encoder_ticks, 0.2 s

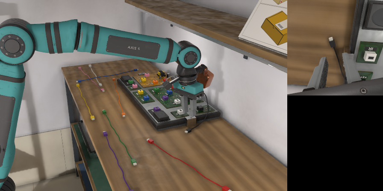R joints 31 12 91 -1 71 -25, 696 -383 82, 8 -6 -99, 11 99 -6, 30. Base. Camera -136 -1011 616, 63 66 -41, 72 -69 -1
2399,2189,3083,2038,2852,1767,30,0,0,2048

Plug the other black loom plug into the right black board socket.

2404,2229,3047,2039,2930,1752,30,0,0,2048
